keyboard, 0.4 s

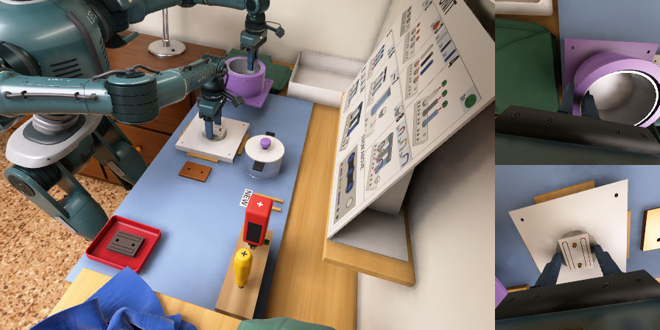R -66 600 742, 1 100 1, -28 1 -96, 62. L 51 514 1004, 0 100 1, -46 1 -89, 14. Base. Camera 654, 5 71 70, 100 -7 0

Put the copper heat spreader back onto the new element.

R> a7 r44 s24 z13 L> x13
